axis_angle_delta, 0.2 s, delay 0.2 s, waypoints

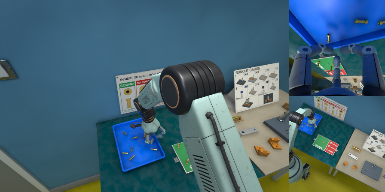R 472 -8 70, -12 -19 -97, 67 -74 6, 20, tips 0 -18 133, 16 9 133, -15 9 133. Base. Camera 55 184 732, 74 -24 -63, -31 -95 0

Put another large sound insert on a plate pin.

position: 3.5 6.4 -1.1; rotation: 0.17 -0.27 -0.95 29.4; gripper: 2.0; thumb: 0.0 0.1 -0.1; index: 0.0 0.0 0.0; middle: 0.0 0.0 0.0
